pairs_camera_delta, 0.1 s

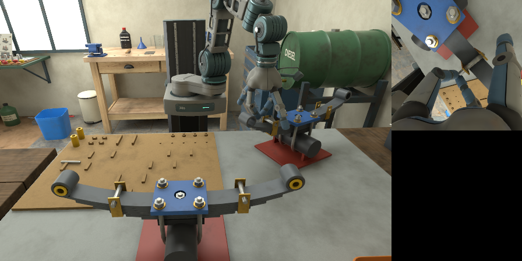R 213 -54 798, 2 88 47, -89 23 -39, 0, tips 0 -7 157, 112 0 148, 0 8 157, -110 0 148. Base. Camera 487, -2 -89 -46

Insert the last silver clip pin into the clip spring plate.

position x=+2 y=+2 z=-4 rotation rx=+0.0 ry=+0.1 rz=+0.0 thumb thumb_x=+0 thumb_y=+3 thumb_z=-1 index index_x=+0 index_y=+0 index_z=-1 middle middle_x=+0 middle_y=-4 middle_z=-2 ring ring_x=+0 ring_y=+0 ring_z=+1 | base forward=+0 left=+0 turn_left=+0.0
